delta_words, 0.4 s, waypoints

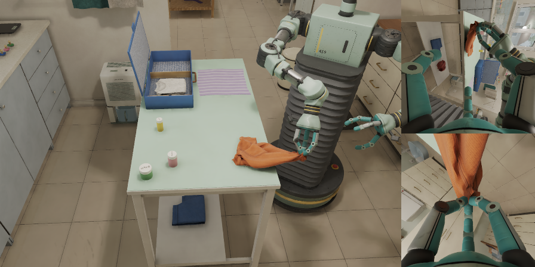R 403 899 912, -17 81 -56, 97 24 5, 1, tips 0 -8 147, 7 5 148, -7 5 147. L 626 870 989, -93 36 -7, -27 -81 -53, 109, tips 0 63 147, 54 -32 147, -54 -31 147. Base. Camera 1855, 0 66 75, 100 1 0

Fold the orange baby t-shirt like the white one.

R up 2 tipaway 0 open 45t500532476i463477462m536478463 L left 4 tipaway 0 open 1t500500500i500500500m500500500 B500500500
